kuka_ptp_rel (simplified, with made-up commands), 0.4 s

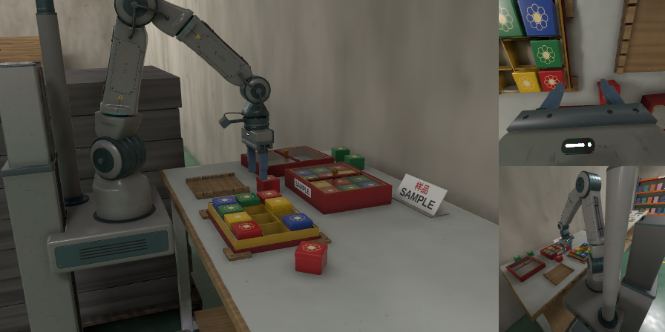R joints 43 9 32 127 -6 46 -9, 417 -81 91, 0 0 -100, -5 100 0, 70. Torso joints 409. Base. Camera 21 -1240 453, 29 92 -27, 95 -31 -3

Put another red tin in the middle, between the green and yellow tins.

PTP_REL {A1 -9.97, A2 6.88, A3 1.35, A4 -6.10, A5 -5.83, A6 1.11, A7 11.46}
